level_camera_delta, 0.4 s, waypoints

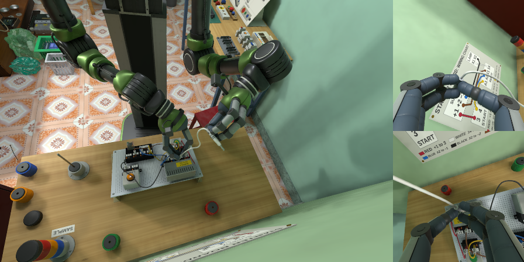R 21 566 244, 27 78 -57, -96 22 -15, 0, tips 0 -9 146, 12 10 147, -12 5 147. L 84 339 187, -48 2 -88, -39 89 23, 0, tips 0 8 130, 12 -8 131, -12 -4 129. Base. Camera 801, 12 86 51, 99 -13 0

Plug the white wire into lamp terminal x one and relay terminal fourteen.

Rt500517491i500485492m500489493 L500500500500500500501t500496498i500506496m500500500 B500500500
